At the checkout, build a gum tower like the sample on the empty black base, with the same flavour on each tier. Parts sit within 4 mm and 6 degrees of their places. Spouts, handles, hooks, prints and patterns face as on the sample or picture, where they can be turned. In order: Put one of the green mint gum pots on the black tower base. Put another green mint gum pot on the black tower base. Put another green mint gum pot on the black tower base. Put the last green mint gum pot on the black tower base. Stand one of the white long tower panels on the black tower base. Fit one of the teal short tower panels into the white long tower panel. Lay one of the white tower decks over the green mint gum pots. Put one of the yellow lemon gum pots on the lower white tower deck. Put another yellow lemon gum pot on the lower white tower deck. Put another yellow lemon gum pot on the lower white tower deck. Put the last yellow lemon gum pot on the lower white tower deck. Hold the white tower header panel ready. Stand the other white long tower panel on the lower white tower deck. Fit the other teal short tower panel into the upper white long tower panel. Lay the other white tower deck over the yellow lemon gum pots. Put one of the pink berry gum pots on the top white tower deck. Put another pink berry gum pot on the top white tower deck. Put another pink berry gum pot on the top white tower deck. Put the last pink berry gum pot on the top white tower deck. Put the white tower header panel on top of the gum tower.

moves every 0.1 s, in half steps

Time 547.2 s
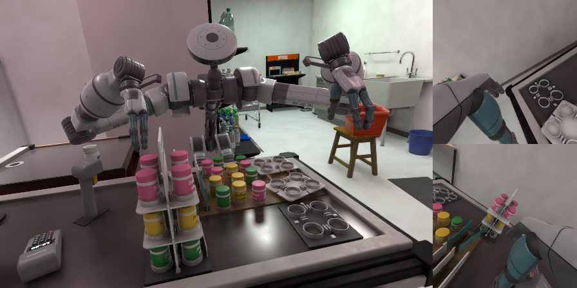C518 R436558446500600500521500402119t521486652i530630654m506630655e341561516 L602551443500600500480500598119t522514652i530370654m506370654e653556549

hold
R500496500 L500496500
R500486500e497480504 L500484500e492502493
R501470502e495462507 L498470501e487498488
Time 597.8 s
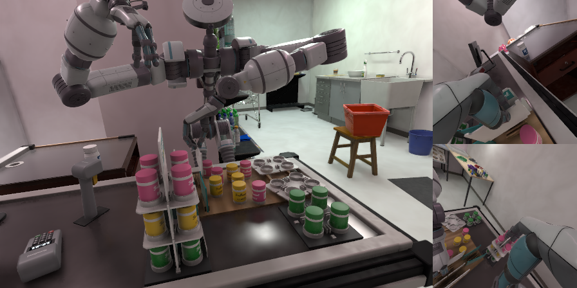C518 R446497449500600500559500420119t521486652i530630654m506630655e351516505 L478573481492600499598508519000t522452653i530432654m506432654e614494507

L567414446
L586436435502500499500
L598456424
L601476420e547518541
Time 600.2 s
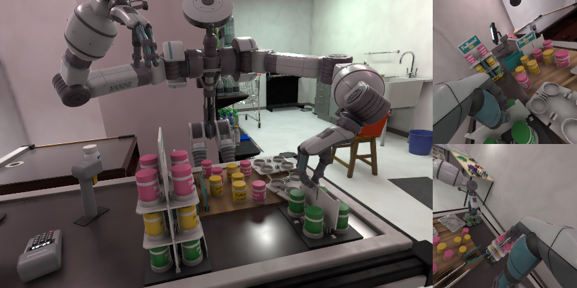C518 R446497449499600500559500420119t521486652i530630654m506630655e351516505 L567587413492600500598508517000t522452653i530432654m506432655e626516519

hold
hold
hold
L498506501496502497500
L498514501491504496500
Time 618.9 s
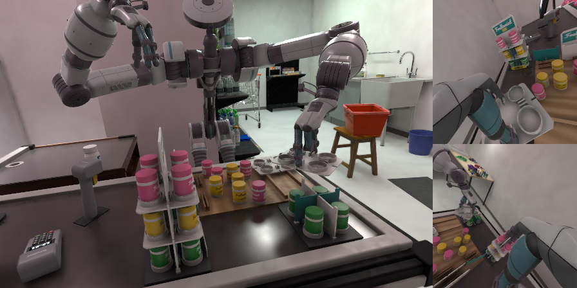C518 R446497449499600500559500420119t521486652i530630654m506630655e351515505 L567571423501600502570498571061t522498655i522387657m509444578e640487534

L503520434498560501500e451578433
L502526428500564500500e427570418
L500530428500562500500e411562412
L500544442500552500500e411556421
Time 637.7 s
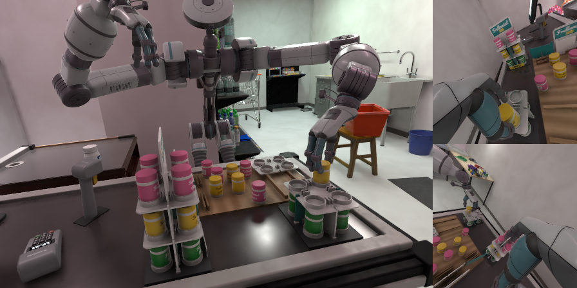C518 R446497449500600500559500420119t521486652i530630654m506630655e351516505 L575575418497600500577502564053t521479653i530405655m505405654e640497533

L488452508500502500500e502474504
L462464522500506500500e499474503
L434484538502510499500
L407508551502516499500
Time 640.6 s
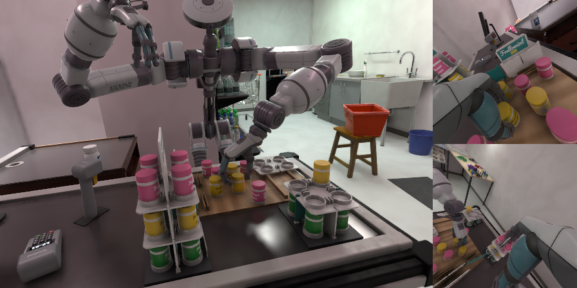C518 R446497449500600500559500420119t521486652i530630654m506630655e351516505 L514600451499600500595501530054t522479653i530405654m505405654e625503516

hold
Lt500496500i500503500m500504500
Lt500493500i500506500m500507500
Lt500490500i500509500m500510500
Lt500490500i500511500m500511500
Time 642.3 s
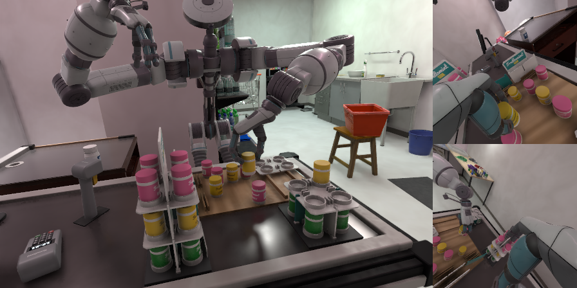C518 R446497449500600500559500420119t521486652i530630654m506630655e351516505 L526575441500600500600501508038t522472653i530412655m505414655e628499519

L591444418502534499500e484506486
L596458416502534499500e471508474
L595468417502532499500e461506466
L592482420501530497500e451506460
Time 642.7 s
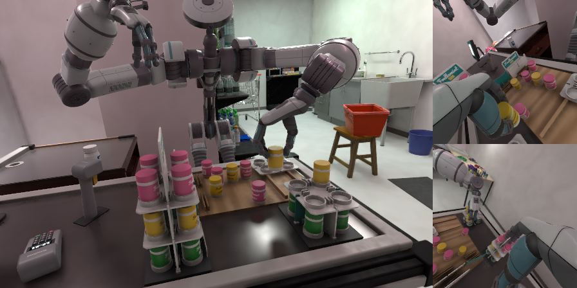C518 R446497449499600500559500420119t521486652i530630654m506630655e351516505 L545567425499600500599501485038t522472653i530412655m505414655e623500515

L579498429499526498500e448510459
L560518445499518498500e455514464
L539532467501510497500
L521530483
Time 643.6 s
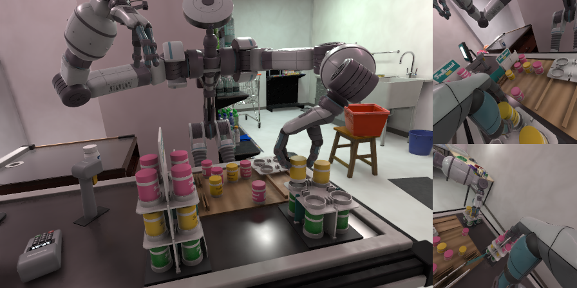C518 R446497449500600500559500420119t521486652i530630654m506630655e351516505 L557572415500600500596500473038t522472653i530412655m505414655e613505507

L500500500
hold
hold
L500508500501500502500
L502516499
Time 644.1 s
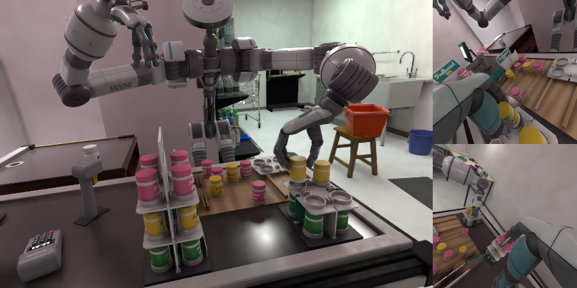C518 R446497449500600500559500420119t521486652i530630654m506630655e351516505 L557573415500600500596500473038t522472653i530412655m505414655e613505507

L502522499
L502522499
L500520500
L500516500
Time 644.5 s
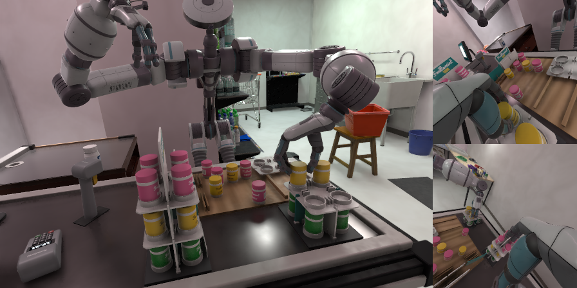C518 R446497449499600500559500420119t521486652i530630654m506630655e351516505 L557577415499600501596501473038t522472653i530412655m505414655e613508507

hold
L500504500
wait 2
Lt501494499i499504499m501502499
L500498500t501500500i500501500m500501500
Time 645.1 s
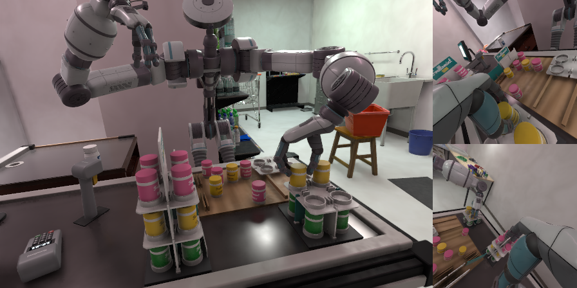C518 R446497449500600500559500420119t521486652i530630654m506630655e351516505 L557578415499600500596501473038t522472653i530412655m505414655e613508507

Lt500501500i500499500m500499500
hold
Lt499500500i500499500m500498500
Lt500501500i500499500
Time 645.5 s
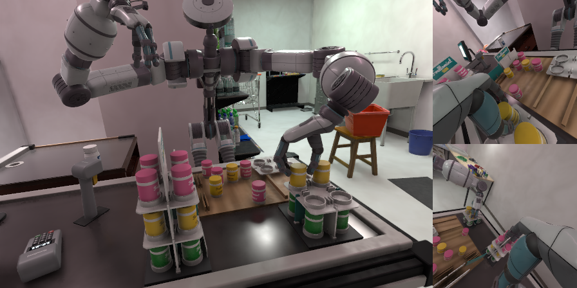C518 R446497449500600500559500420119t521486652i530630654m506630655e351516505 L557578414499600500596501473042t522474653i530411655m505412655e613508507

Lt500505500i500495500m500495500
L500498500t500506500i500494500m500493500
L500486500t500504500i500496500e499488498
L500472500e502480499
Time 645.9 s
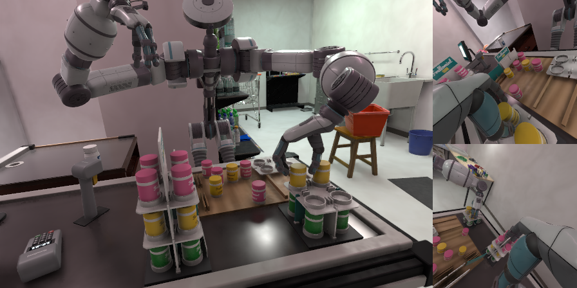C518 R446497449500600500559500420119t521486652i530630654m506630655e351516505 L557577415499600501596501473053t521479653i530405655m505406655e613508507

L495452503e504472500
L485444510e508472503
L457450522501496502500e513474509
L428474539503494501500e514484511
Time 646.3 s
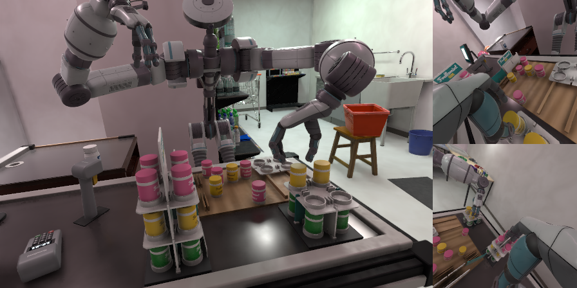C518 R446497449500600500559500420119t521486652i530630654m506630655e351516505 L555568416499600500596501473054t521479653i530405655m505405655e615502508

L402502554500494500500e513494509
L387518561500492500500e511500508
L382532564500492500500e504506503
L384540563501490502500e496510497
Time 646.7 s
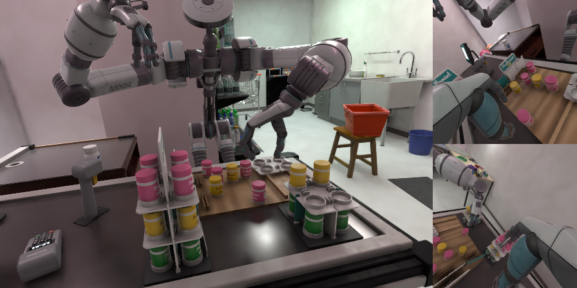C518 R446497449500600500559500420119t521486652i530630654m506630655e351516505 L531570428500600501598500479054t522479653i530405655m505405655e616501509

L384544563499490503500e489512492
L385544560499492503500e483510488
L391548559499492503500e476512483
L402548554501492502500e473514482
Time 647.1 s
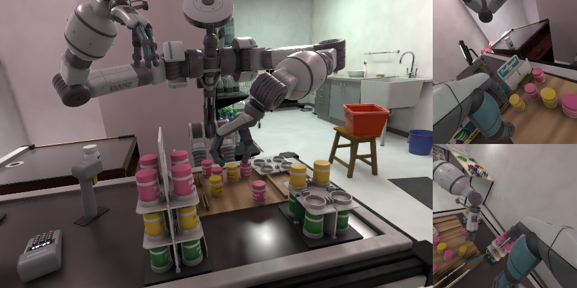C518 R446497449499600500559501420119t521486652i530630654m506630655e351516505 L508579440500600501599500485054t522479653i530405655m505405655e613502506

L419544543e474514484
L438542533499496503500
L464532518498498501500
L485524510
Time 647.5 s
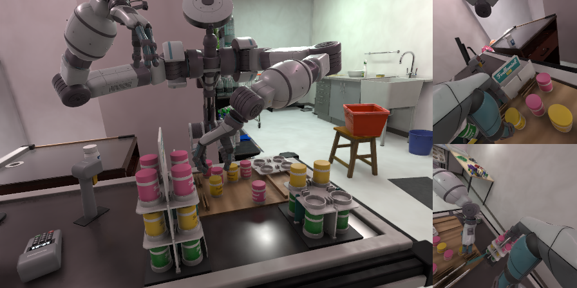C518 R446497449499600500559500420119t521486652i530630654m506630655e351516505 L494587447500600501599500488054t522479653i530405655m505405655e608505503

L496514502
hold
hold
hold
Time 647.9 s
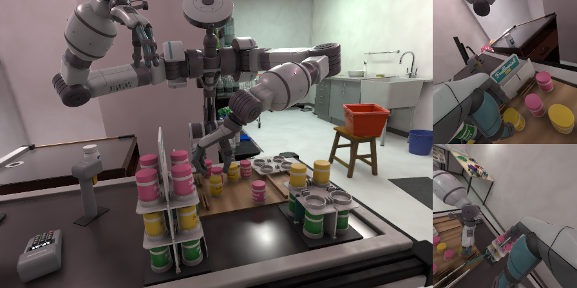C518 R446497449500600500559500420119t521486652i530630654m506630655e351516505 L494589447500600500599500488054t522479653i530405655m505405655e607506503

hold
L500514500
L500528500
L498542501e495520498
L500544500e492520497
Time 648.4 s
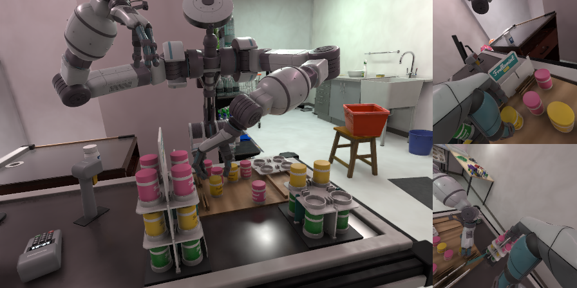C518 R446497449499600500559500420119t521486652i530630654m506630655e351516505 L494594447500600500599500488054t522479653i530405655m505405655e607509503

L498540501e496520500
L500528500e496516500
L500514500e497508499
Le500502500
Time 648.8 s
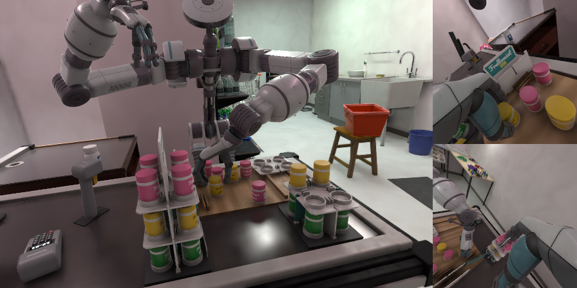C518 R446497449500600500559500420119t521486652i530630654m506630655e351515505 L494600447500600500599501488054t522479653i530405655m505405655e606512503

hold
hold
L500500500t500497500i500503500m501503500
Lt500493500i500506500m501506500
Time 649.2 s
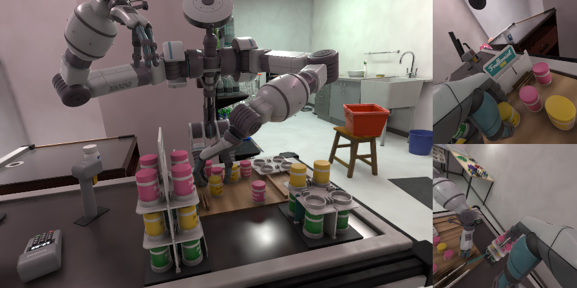C518 R446497449500600500559500420119t521486652i530630654m506630655e351516505 L494600447500600500599500488053t522478653i530406655m505405655e606512503

Lt500490500i500509500m500509500
Lt500489500i500511500m500511500
Lt500497500i500504500m500511500
Lt500497499i499503499m500500499
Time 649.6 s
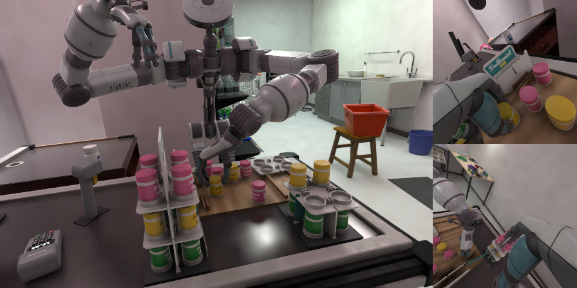C518 R446497449500600500559500420119t521486652i530630654m506630655e351516505 L494600447500600500599500488039t521473654i530413656m506415656e606512503

Lt501492498i499505498m500499498
Lt501490498
L500498500t501489498i500507499m500503499
L502488499
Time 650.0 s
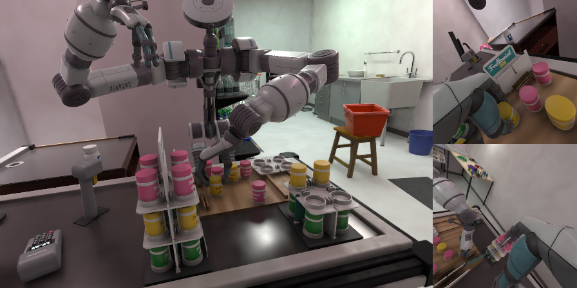C518 R446497449500600500559500420119t521486652i530630654m506630655e351516505 L494600447500600500599500488039t521472653i530413655m506413654e606512503

L506474495t501491499
L525456479500494500500e514474506
L545444460500488500500e524466512
L568436439500480500500e534464519
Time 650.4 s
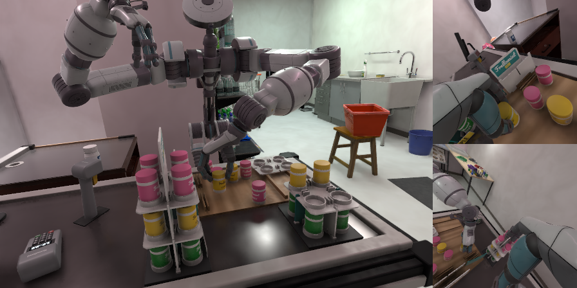C518 R446497449500600500559500420119t521486652i530630654m506630655e351515505 L499592443500600500600500492038t521472654i530413655m506414655e609508504

L581442430501472502500t501490498i500508498e538468523
L589444424500468500500e536468522
L593446422500468500500e534470523
L592450420500468500500t501489498e524472517
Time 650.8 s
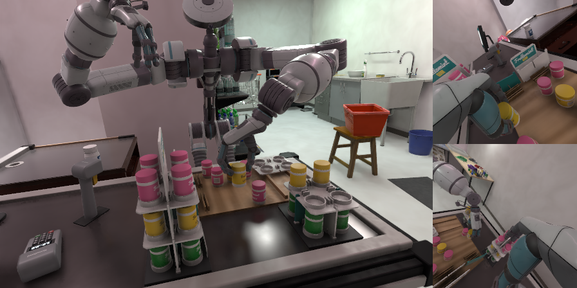C518 R446497449500600500559500420119t521486652i530630654m506630655e351516505 L514581430499600500599501510038t521472653i530414655m506414654e616501509

L592452420500468500500e521476516
L592452420499468498500t501488497i499508498m500503499e515474513
L594456419499468498500e512480510
L593456418497470499500t501487497i499509498m500504499e504478504
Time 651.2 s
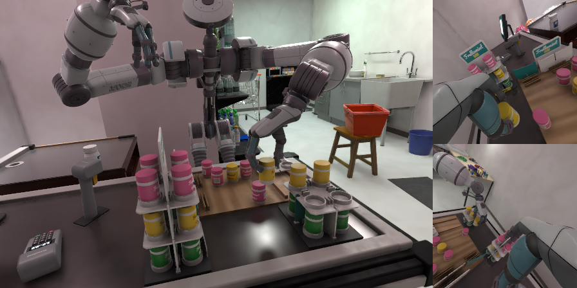C518 R446497449500600500559500420119t521486652i530630654m506630655e351515505 L536570412499600500593501536038t521472653i530413655m505414654e619497512

L594466419497470499500t501487498e500484500
L590478421499470498500e494492496
L583496429499474498500e488502490
L562518444499482498500e486512489
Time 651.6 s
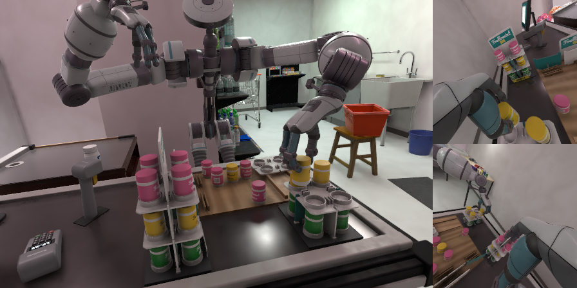C518 R446497449499600500559500420119t521486652i530630654m506630655e351515505 L553565398499600500585501552038t521472653i530413655m505414654e618495511

L541534461497490499500e488522490
L520538481
L508526494499498498500t501489498i500508498m501503499
L500512500t501491499i500507499m501502500
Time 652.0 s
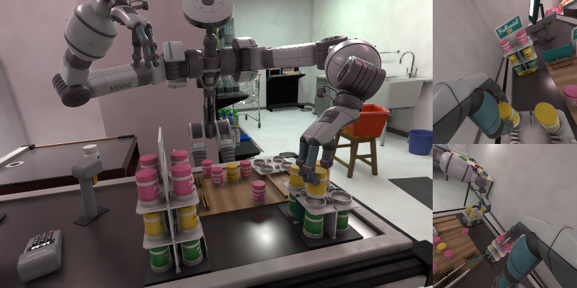C518 R446497449499600500559500420119t521486652i530630654m506630655e351516505 L561571391499600500582501558038t521472653i530413655m505414654e616500509

L498506501
hold
Lt501490498
hold
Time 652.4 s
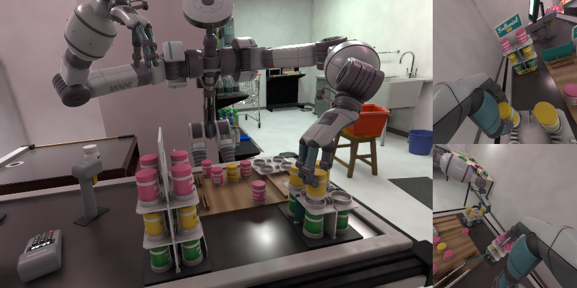C518 R446497449500600500559500420119t521486652i530630654m506630655e351516505 L561572391499600500581501558038t521472653i530413655m506414655e616500509

hold
hold
L498506501500498500500
L498514501500496500500
L498522501502496499500
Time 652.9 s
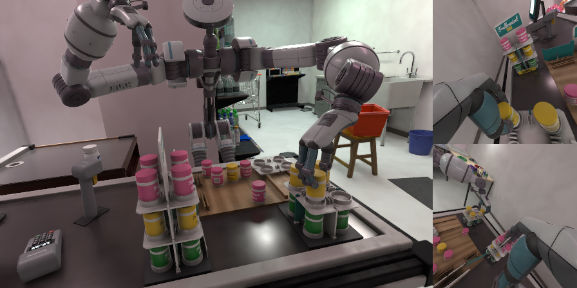C518 R446497449500600500559500420119t521486652i530630654m506630655e351516505 L561574391499600500581501559038t521472653i530413655m506414655e616500509

L500522500
L500520500
L500516500
L500510500
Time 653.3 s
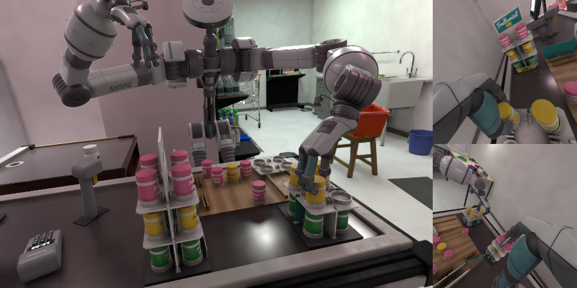C518 R446497449499600500559500420119t521486652i530630654m506630655e351516505 L561578391500600500580500560038t521472653i530413655m506414655e616502509

hold
hold
Lt501493499i500506499m500502499
L500498500t500498500i500502500m500501500
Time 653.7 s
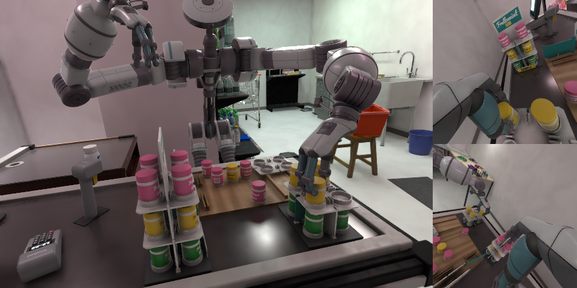C518 R446497449500600500559500420119t521486652i530630654m506630655e351516505 L561578391500600500580500560038t521472653i530413655m506414655e616503509

Lt500501500i500499500m500499500
hold
Lt500501500i500499500m500499500
Li500499500m500499500
